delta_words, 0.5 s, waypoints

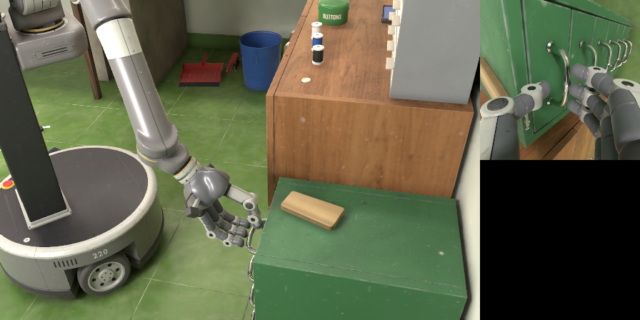R -20 797 833, 66 73 -18, -71 68 19, 27, tips 0 -26 176, 30 24 178, 0 24 178, -30 24 178. Camera 859, -3 59 81, 100 5 0

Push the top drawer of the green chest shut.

R left 50 up 59 away 13 tipaway 0 open 30t500482500i500518500m500518500r500518500
